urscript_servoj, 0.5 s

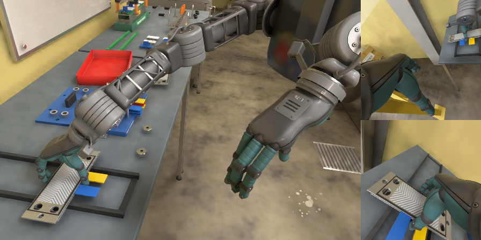R joints 78 -3 -82 30 40 -74 79, 757 -99 31, 0 -1 -100, 77 -64 1, 85, tips 15 -3 124, 24 97 126, 6 96 126, -10 40 66. L joints 59 57 -40 126 58 -98 52, 496 235 229, 0 0 -100, -100 0 0, 96, tips 15 12 123, 21 -106 124, 4 -106 125, -12 -107 122. Torso joints 262. Base. Camera 792 433 533, -46 -69 -56, -85 53 5
servoj([1.3622, -0.0481, -1.4385, 0.5150, 0.7011, -1.2949, 1.3762]) # right
rq_move(30) # right
set_thumb([0.015, -0.003, 0.124]) # right
set_index([0.024, 0.097, 0.126]) # right
set_middle([0.006, 0.096, 0.126]) # right
set_ring([-0.010, 0.040, 0.066]) # right
servoj([1.0361, 0.9868, -0.6955, 2.1976, 1.0048, -1.7065, 0.8994]) # left
rq_move(0) # left
set_thumb([0.015, 0.012, 0.123]) # left
set_index([0.021, -0.106, 0.124]) # left
set_middle([0.004, -0.106, 0.125]) # left
set_ring([-0.012, -0.107, 0.122]) # left
set_torso([0.262])
set_base([0.000, 0.000, 0.0000])

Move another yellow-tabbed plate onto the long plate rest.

servoj([1.4193, 0.0551, -1.4632, 0.7011, 0.7541, -1.3911, 1.4054]) # right
set_thumb([0.015, -0.004, 0.124]) # right
servoj([1.0343, 0.9864, -0.6967, 2.1983, 1.0028, -1.7050, 0.9005]) # left
